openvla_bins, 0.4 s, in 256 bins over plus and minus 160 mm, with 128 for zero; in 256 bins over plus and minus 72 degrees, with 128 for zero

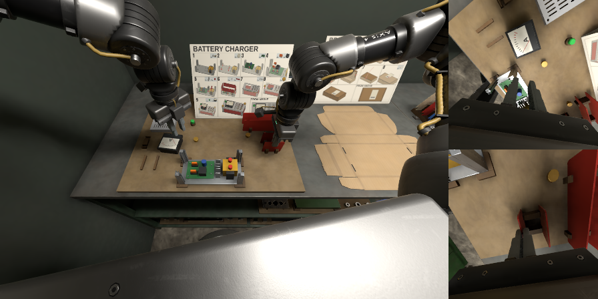R 193 -26 585, 0 57 82, 0 -82 57, 3. L -152 -67 508, 0 58 82, 68 -60 42, 21. Base. Head -11 55. Camera 544, 0 -57 -82

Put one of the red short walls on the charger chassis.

128 123 121 128 128 128 0 128 128 128 128 128 128 48 128 128 128 128 128
